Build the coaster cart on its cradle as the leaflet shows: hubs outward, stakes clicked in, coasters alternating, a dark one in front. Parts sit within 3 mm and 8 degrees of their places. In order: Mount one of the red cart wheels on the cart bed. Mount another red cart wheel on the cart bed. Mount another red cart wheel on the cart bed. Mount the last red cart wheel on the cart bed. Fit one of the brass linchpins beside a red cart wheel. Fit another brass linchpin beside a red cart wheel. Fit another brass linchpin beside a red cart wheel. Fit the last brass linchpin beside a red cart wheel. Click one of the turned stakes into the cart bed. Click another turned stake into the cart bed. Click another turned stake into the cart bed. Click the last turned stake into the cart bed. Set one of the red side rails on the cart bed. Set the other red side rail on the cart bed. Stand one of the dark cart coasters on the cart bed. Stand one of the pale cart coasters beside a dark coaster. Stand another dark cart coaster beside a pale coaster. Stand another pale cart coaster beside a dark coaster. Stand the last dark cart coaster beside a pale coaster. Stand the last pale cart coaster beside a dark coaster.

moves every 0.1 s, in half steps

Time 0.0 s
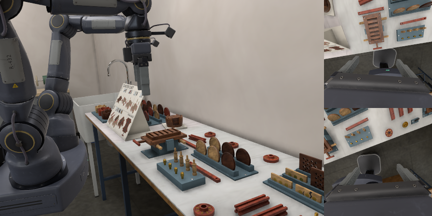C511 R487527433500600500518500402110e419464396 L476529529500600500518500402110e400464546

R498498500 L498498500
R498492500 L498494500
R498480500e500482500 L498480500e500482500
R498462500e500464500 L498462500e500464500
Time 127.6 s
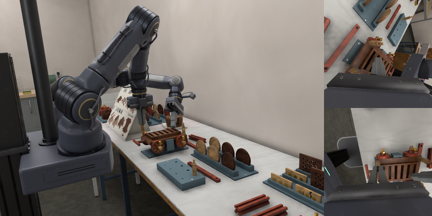C511 R474579544500600500591500542005e488475482 L509585544484576437459437434000e445527607

R498514499 L497514497e499522502
R498512499 L498512499498500499500e500510500
R499512497 L498510499e503506499
R499514497 L498508499
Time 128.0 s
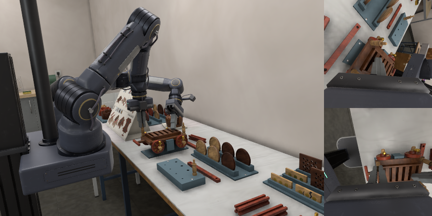C511 R474582544500600500591500542005e488476483 L509587544484575436459436435000e445530607

R501514498
R499518497
R501518498
R501522498
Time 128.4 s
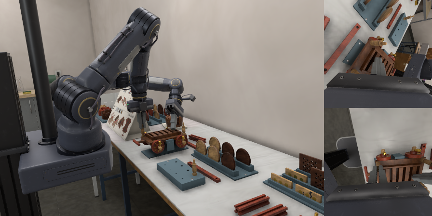C511 R474583544500600500591500542006e489476484 L509587544485575436459436435000e445530607

L499506497
R501520498
R501512498
R501502498
R499496497
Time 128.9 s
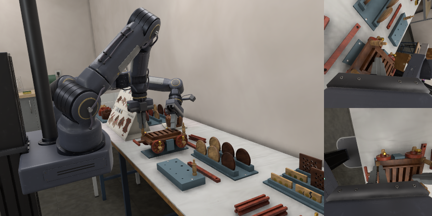C511 R474583544500600500591500542005e489477484 L509587544484575436459436435000e445530607

R499494497
R501492498 L499506497503500499500
hold
hold
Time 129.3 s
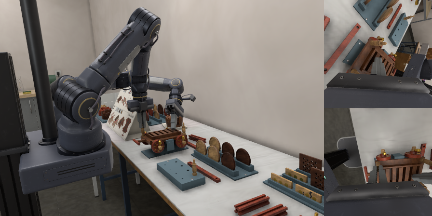C511 R474583544499600500591501542005e489476484 L509587544484575436459436435000e445530607

hold
R498496499501500498517
hold
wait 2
R499500497
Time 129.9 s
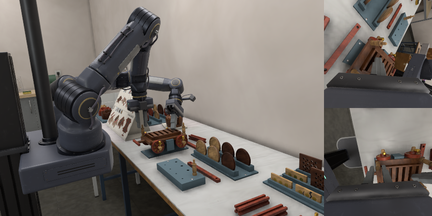C511 R474582545500600500591500542022e488476484 L509587544484575436459436435000e445530607

hold
R499498497
R499486497
R501470496
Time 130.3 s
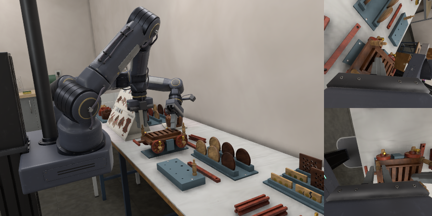C511 R474582544500600500591500542022e488475483 L509587544484575436459436435000e445530607

R508452484
R520446465
R534464438e506480427
R547492415
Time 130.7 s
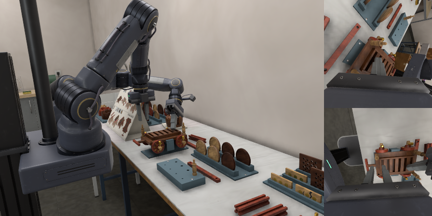C511 R477573538500600500591500542022e488471473 L509587544484575436459436435000e445530607

R554506403
R555506401
R555508401
R554508403
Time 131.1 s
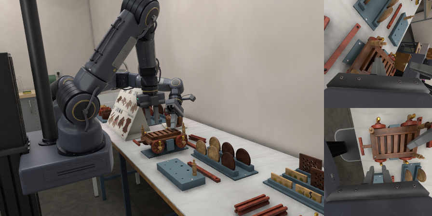C511 R489574518500600501591500542022e488468456 L509587544484575436459436435000e445530607

R554508403
R555506401
R553506405
R553506405
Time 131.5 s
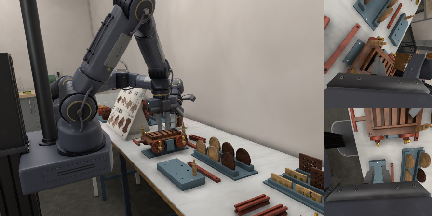C511 R500576499500600501591500542022e485466441 L509587544484575436459436435000e445530607

R556508403498500499500
R556508402
R556506403
R554508403
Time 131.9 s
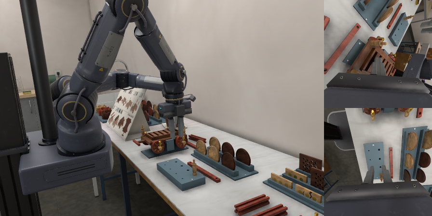C511 R512577479500600500591500542022e481465430 L509587544484575436459436435000e445530607

R552518407
R550528412e508520462
R535542436
R518548464
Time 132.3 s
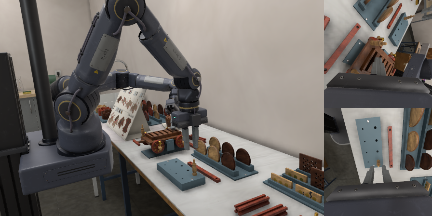C511 R521582463500600500591500542022e482469423 L509587544484575436459436435000e445530607

R505534487
hold
hold
hold
hold
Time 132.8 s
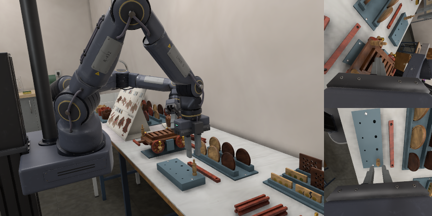C511 R522587460500600500591500542022e485471423 L509587544484575436459436435000e445530607

hold
R499498502
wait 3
R498516499
R498532499
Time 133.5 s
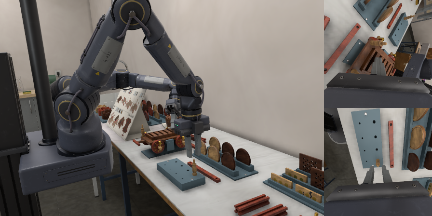C511 R523587460500600500591500542022e485471423 L509587544484575436459436435000e445530607

R497536501
R497528501
R498516499
hold
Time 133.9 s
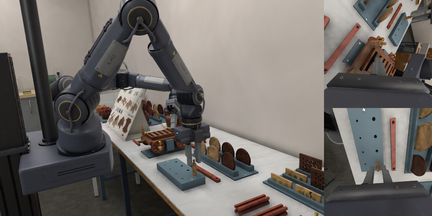C511 R522595460500600500591500542022e489475424 L509587544484575436459436435000e445530607

hold
hold
R500498500500500500478
hold
hold
